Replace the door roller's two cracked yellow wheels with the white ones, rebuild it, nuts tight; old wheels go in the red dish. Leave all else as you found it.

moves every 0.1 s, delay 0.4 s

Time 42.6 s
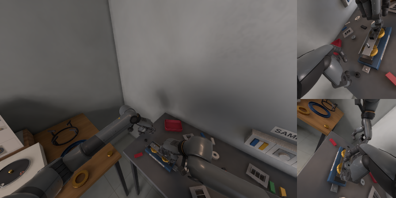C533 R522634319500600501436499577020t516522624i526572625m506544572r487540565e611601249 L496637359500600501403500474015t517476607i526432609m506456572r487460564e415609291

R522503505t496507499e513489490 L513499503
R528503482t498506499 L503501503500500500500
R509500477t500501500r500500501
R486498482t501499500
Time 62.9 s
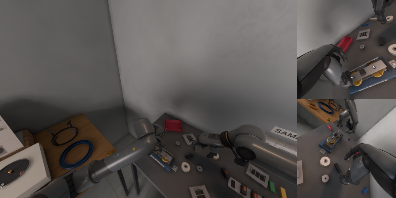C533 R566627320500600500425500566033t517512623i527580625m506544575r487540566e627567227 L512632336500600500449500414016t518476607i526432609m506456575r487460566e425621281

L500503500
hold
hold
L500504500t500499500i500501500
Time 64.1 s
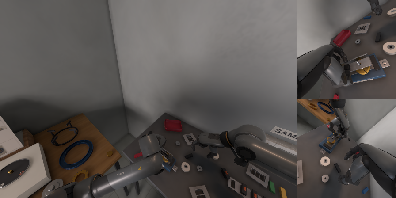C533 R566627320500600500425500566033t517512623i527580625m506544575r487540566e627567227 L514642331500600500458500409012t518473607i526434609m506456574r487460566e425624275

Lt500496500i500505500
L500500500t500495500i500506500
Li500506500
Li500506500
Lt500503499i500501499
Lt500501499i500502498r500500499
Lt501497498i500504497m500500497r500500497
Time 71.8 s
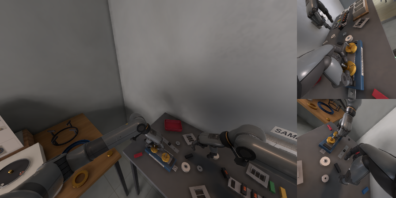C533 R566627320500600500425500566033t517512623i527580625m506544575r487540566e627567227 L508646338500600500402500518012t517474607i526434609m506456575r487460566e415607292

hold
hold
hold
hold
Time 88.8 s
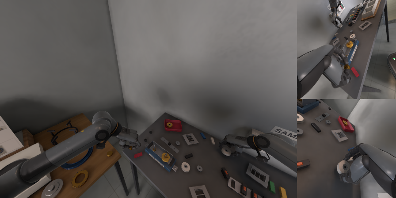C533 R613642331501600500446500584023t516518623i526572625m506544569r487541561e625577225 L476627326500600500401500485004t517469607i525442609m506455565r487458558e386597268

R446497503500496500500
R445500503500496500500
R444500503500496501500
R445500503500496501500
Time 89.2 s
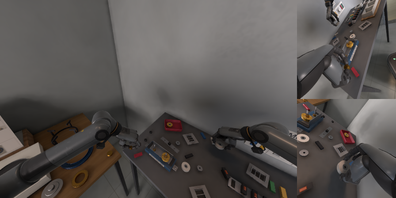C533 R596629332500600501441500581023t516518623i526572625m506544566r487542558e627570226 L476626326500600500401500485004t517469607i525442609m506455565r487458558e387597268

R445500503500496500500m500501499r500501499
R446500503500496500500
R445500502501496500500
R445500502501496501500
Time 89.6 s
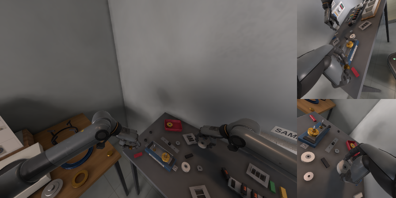C533 R572629333500600500436500577023t516518623i526572625m506544564r487542557e625577233 L476626326500600500401500485004t517469607i525442609m506455565r487458558e386597268

R445500503500496501500
R445500503500496500500
R446500503500496500500
R446501502500496500500
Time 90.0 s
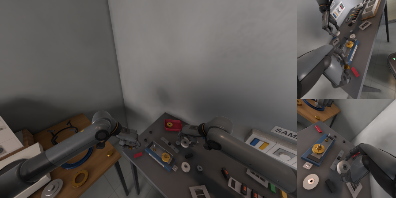C533 R548629334501600501432500573024t516518623i526572625m506545564r486543556e620586245 L476626326500600500401500485004t517469607i525442609m506455565r487458558e386597268

R449503502500496500500
R461505502
R474507501501499501500
R487506500
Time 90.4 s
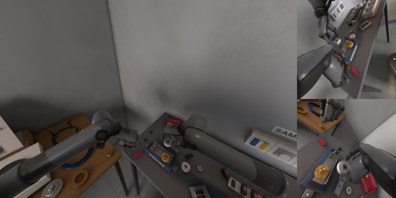C533 R524629336501600500427500569024t516518623i526572625m506545564r486543556e609594259 L476626326500600500401500485004t517469607i525442609m506455565r487458558e386597268

hold
Rt503511498
hold
hold
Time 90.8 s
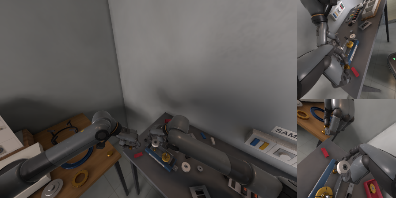C533 R508632337500600501425500566024t516518623i526572625m506545564r486543556e598599269 L476626326500600500401500485004t517469607i525442609m506455565r487458558e387597268

R500501500
R500502500
R500504500
R500505500
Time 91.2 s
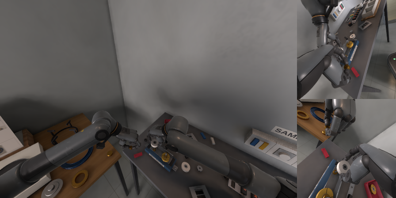C533 R508632337500600501425500566024t517518623i526572625m506545564r486543556e598599269 L476626326500600500401500485004t517469607i525442609m506455565r487458558e386597268

R500505500
R500505500
R500506499
R500506499
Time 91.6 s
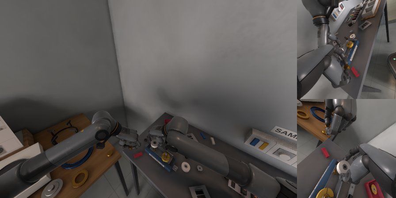C533 R508633337500600501425500566024t517518623i526572625m506545564r486543556e598600268 L476626326500600500401500485004t517469607i525442609m506455565r487458558e386597268

R500506500
R500505500
R500505500
R500505500
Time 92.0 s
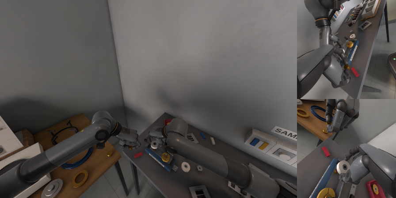C533 R508636337500600501425500566024t517518623i526572625m506545564r486543556e598601268 L476626326500600500401500485004t517469607i525442609m506455565r487458558e386597268

R500505500
R501506500
R501506500
R500506500
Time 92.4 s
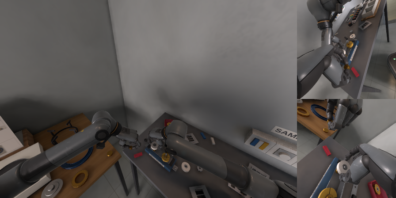C533 R508638337500600501425500566024t517518623i526572625m506545564r486543556e598602267 L476626326500600500401500485004t517469607i525442609m506455565r487458558e386597268

R500506500
R500506500
R500505500
R500505500
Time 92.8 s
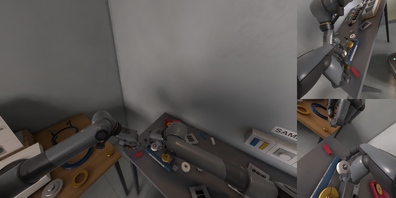C533 R508640337500600501425499566024t517518623i526572625m506545564r486543556e598602266 L476626326500600500401500485004t517469607i525442609m506455565r487458558e386597268

R500505500
R500505500
R500505500
R500504500 Li500504498
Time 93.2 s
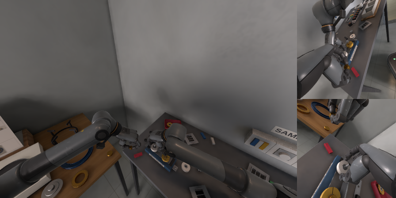C533 R508643337500600501425500566024t517518623i526572625m506545564r486543556e597603266 L476626326500600500401500485004t517469607i525442609m506455565r487458558e386597268

hold
hold
Rt501507500i500493499
R500501500t500501500i500499500
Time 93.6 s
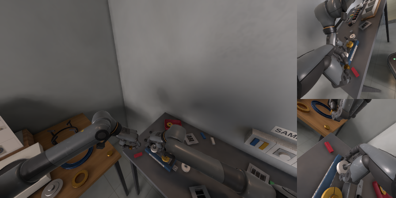C533 R508645337500600501425499566024t517518623i526572625m506545564r486543556e597604265 L476626326500600500401500485004t517469607i525442609m506455565r487458558e386597268

R500500500t500499500i500501500
R500498500t500499500i500502500
R500490499t500498500i500502500
R500480499t500498500i500502500
R500473500t500495500i500506500m500499503r500499503
R502472500t500497500m500499507r500498506
R512476502t500499500m500498507r500497507
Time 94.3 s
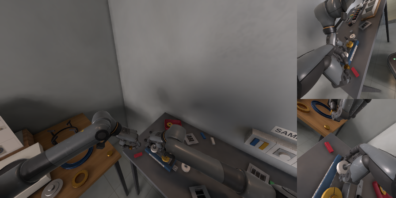C533 R508645337500600501425500566027t517516623i526573625m506545564r486543556e597604265 L476626326500600500401500485004t517469607i525442609m506455565r487458558e386597268

R524481504499501500500m500500507r500499506 L502500500
R537486506499502500500r500500504 L509500503500502500500
R545491506500502500500m500500503r500500503 L517501506500505500500
R549495507 L528502510500509500500
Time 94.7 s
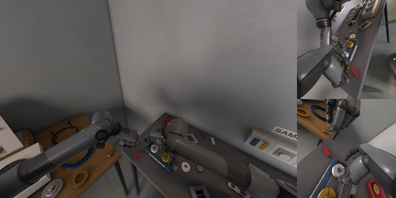C533 R509635337500600501425499566033t517512624i526579625m506544567r487542559e598601268 L476626326500600500401500485004t517469607i525442609m506455565r487458558e387597268

R549497508500501500500m500500501e522482480 L537503514500511500500
R547497508500502500500 L541504515500512500500
R544497507 L543505515501513500500
R535498505 L541507514501512500500
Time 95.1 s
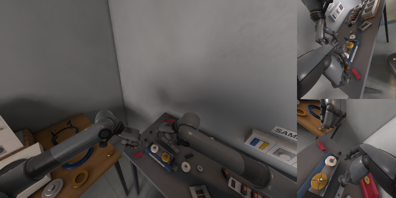C533 R526628339500600501427500568033t517512623i527580625m506544574r487540566e609594261 L481627328500600500401500490004t517469607i525442609m506455565r487458558e392599275

R525498504500501499500 L537510513501511500500
R513499502 L525514509500508499500
L513514505500505499500
L504509502
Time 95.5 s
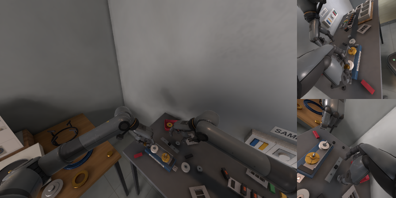C533 R543628342500600501428499569033t517512623i527580625m506544575r487540566e615589254 L496629334499600500400499506004t517469607i525442609m506455565r487458558e403601288

L501503500
hold
hold
hold
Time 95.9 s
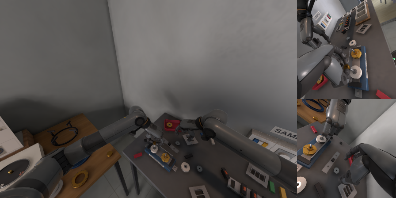C533 R550627343500600501429500570033t517512623i527580625m506544575r487540566e616587252 L508635338500600500402500519004t517469607i525442609m506455565r487458558e414603295

L499501500
R500500500 L498503499
L499505499
L500506499
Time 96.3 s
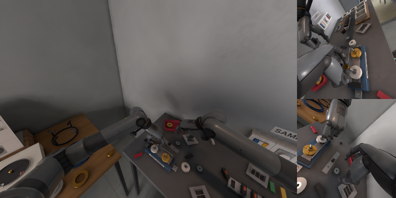C533 R550627343501600501429500570033t517512623i527580625m506544575r487540566e617587252 L508636338500600500402500519004t517469607i525442609m506455565r487458558e415603296

L500506500
L500505500
L500505500
L500505500
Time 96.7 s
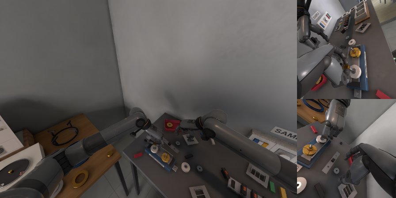C533 R550627343501600501429500570033t517512623i527580625m506544575r487540566e617587252 L508637338500600500402500519004t517469607i525442609m506455565r487458558e414604295

L500506499
L500506499
L500506500
L500505500
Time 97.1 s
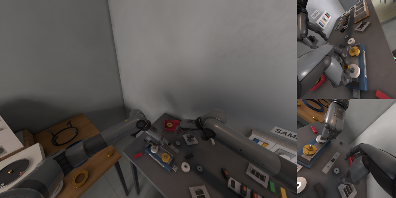C533 R550627343501600501429500570033t517512623i527580625m506544575r487540566e617587252 L508639338500600500402500519004t517469607i525442609m506455565r487458558e414604294

L500505500
L500505500
L500506500
L500506500
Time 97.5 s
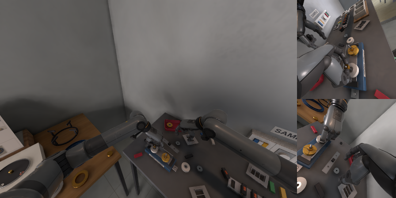C533 R550627343501600501429500570033t517512623i527580625m506544575r487540566e617587252 L508642338500600500402500519004t517469607i525442609m506455565r487458558e414605294

L500505500
L500504500
hold
L500502499
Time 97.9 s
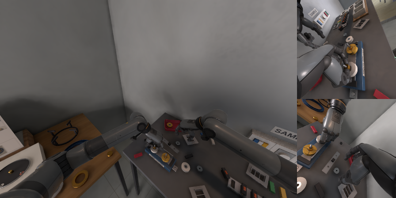C533 R550627343501600501429500570033t517512623i527580625m506544575r487540566e617587252 L508645338500600500402500519004t517469607i525442609m506455565r487458558e415606293

hold
hold
hold
Lt501497499i500503499
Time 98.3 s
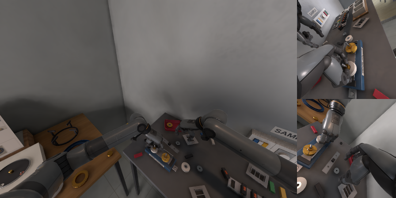C533 R550627343501600501429500570033t517512623i527580625m506544575r487540566e617587252 L508646339500600500402500519004t518469607i525442609m506455565r487458558e415606293

L500501500t500499500i500501500
Lt500501500i500499500
L500499500t500502500i500498500
L500493500t500502500i500498500
L500486500t500503500i500497500
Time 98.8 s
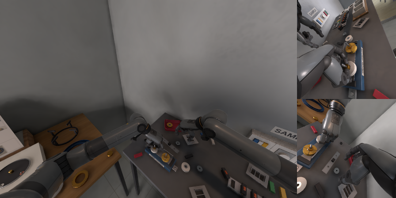C533 R550627343501600501429500570033t517512623i527580625m506544575r487540566e617587252 L508646338500600500402500519004t518469607i525442609m506455565r487458558e415606293

L500482500t500504500i500494500m500501502r500501502
L501479499t500502500m500501505r500501505
L504475495500501500500m500501507r500502506
L510473491m500500506r500501505
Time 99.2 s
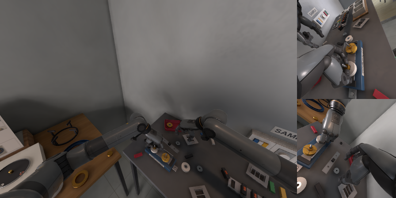C533 R550627343501600501429500570033t517512623i527580625m506544575r487540566e617587252 L508645338500600500402500519007t517471607i525440609m506455565r487458558e415606293

L521481481500502500500m500500504r500500504
L530492473500502500500m500500503r500500503
L529510474500502500500
L523524480500502500500
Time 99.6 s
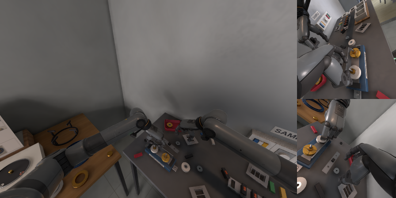C533 R550627343501600501429500570033t517512623i527580625m506544575r487540566e617587252 L509636337500600500402500520012t517474607i526435609m506457570r487459562e414603295

L512527489
L503523496500501500500
L499513500
L500504500
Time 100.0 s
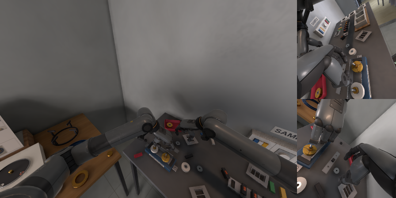C533 R550627343501600501429500570033t517512623i527580625m506544575r487540566e617587252 L521634327500600501403500523012t517474607i526434609m506457575r487460566e421606297

hold
hold
hold
L499501500
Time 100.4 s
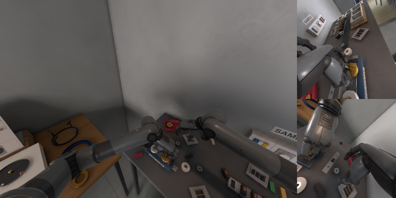C533 R550627343501600501429500570033t517512623i527580625m506544575r487540566e617587252 L523642325499600500403499524012t517474607i526434609m506457575r487460567e422608295

L499503500
L500504500
L500505500
L500506500
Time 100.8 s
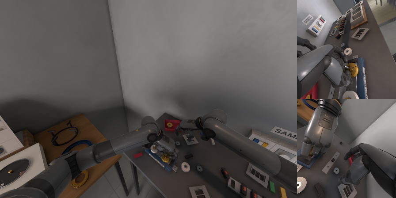C533 R550627343501600501429500570033t517512623i527580625m506544575r487540566e617587252 L523642325500600501403499524012t517474607i526434609m506457575r487460567e422608295

L500506500
L500505500
L500505499
L500505499
